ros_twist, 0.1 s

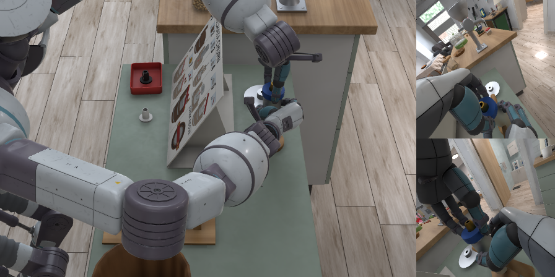R 800 80 898, -17 86 -49, 98 20 2, 41, tips 24 26 153, 30 87 154, 6 88 154. L 801 87 964, -1 0 -100, -8 -100 1, 49, tips 21 -20 153, 31 -89 154, 6 -90 154. Base. Camera 535 -1176 2013, 5 72 -70, 100 -7 0

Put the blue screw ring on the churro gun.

right_twist: {linear: {x: 0.000, y: 0.000, z: 0.000}, angular: {x: 0.00, y: 0.00, z: 0.00}}
right_gripper: {position: 0.026}
right_thumb: {thumb_x: 0.000, thumb_y: 0.000, thumb_z: 0.000}
right_index: {index_x: 0.000, index_y: 0.000, index_z: 0.000}
right_middle: {middle_x: 0.000, middle_y: 0.000, middle_z: 0.000}
left_twist: {linear: {x: 0.005, y: -0.009, z: 0.000}, angular: {x: 0.00, y: -0.02, z: -2.00}}
left_gripper: {position: 0.035}
left_thumb: {thumb_x: 0.000, thumb_y: 0.000, thumb_z: 0.000}
left_index: {index_x: 0.000, index_y: 0.000, index_z: 0.000}
left_middle: {middle_x: 0.000, middle_y: 0.000, middle_z: 0.000}
cmd_vel: {linear: {x: 0.000, y: 0.000}, angular: {z: 0.00}}
